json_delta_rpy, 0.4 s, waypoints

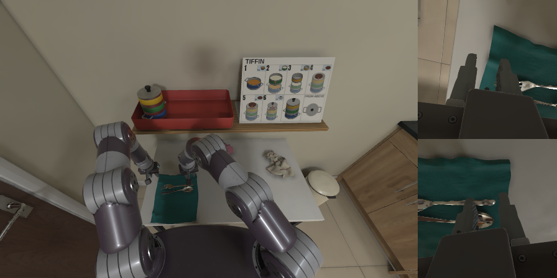R 470 110 82, 15 3 -99, 29 -96 1, 29. L 474 320 75, 15 1 -99, 9 -100 0, 28. Base. Head 0 48. Camera 22 2 891, 67 0 -74, 0 -100 0

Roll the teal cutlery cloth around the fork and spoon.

{"right": {"position": {"x": 15.0, "y": -15.1, "z": -8.0}, "rotation": {"roll": 1.1, "pitch": -0.9, "yaw": -13.3}}, "left": {"position": {"x": 3.5, "y": -22.5, "z": -5.1}, "rotation": {"roll": 0.0, "pitch": -0.2, "yaw": -3.1}, "grip": 0.29}}
